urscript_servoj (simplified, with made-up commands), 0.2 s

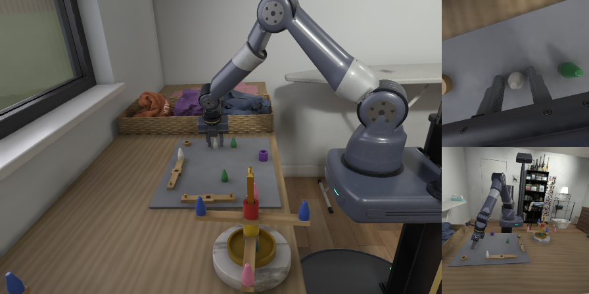R joints 23 55 77 -27 43 -94, 531 -272 25, 0 -34 -94, -100 -1 0, 36. Torso joints 479. Camera 422 775 524, 8 -89 -44, -100 -6 -5
servoj([0.3953, 0.9671, 1.3485, -0.4788, 0.7460, -1.6323])
rq_move(171)
set_torso([0.479])

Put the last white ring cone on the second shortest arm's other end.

servoj([0.3956, 0.9660, 1.3498, -0.4788, 0.7467, -1.6329])
rq_move(231)
